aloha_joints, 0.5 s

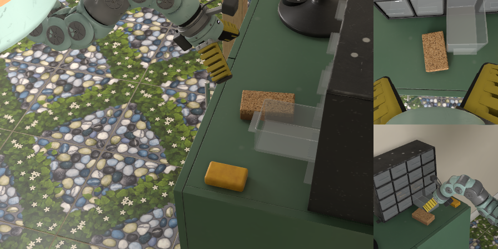R joints 87 5 11 32 24 -33 10, 272 -430 944, 9 -61 -79, -99 -14 -1, 87. Torso joints 655. Camera -560 -654 1672, 64 25 -73, 31 -95 -6
[1.517, 0.082, 0.194, 0.551, 0.420, -0.579, 0.175, 1.00, 0.655]

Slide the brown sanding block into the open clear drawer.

[1.518, 0.083, 0.195, 0.551, 0.422, -0.580, 0.176, 1.00, 0.601]
